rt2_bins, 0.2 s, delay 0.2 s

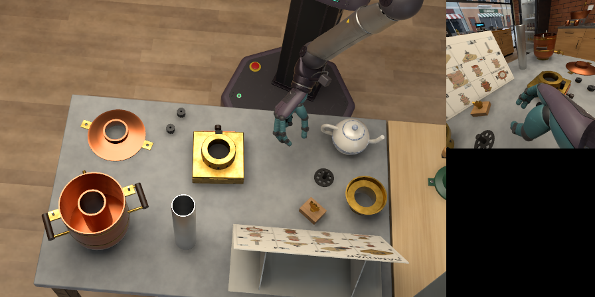R 482 146 903, 41 51 -76, 78 -63 0, 36, tips 15 22 124, 23 72 125, 6 72 125, -10 40 66, -21 39 60. Base. Camera 1344 281 2571, -40 -16 -90, -44 90 3

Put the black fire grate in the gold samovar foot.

0 130 143 122 128 128 134 159 128 128 128 128 128 128 128 128 128 128 128 128 128 128 128 128 128 128
